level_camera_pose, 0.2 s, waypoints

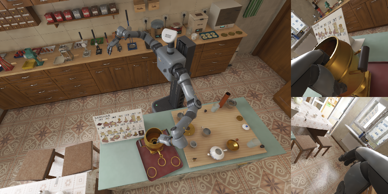R -391 812 1221, -15 98 -9, -81 -17 -56, 96, tips 17 -13 122, 29 106 123, 6 107 125, -18 107 121. L 59 1048 346, -7 100 1, 89 7 -44, 7, tips 17 -32 124, 24 -56 124, 6 -55 124, -14 -58 122. Base. Camera 1238, -6 80 60, 100 8 0
R402703555485598491419483444096t500500500i500500500m500500500r500500500 L515762337493600501589507456007t500500500i500500500m500500500r500500500 B500500500

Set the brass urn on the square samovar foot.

R402703555485598490419482444096 L515748337493600502589507456034t500511499i501485500m500484500r499486500
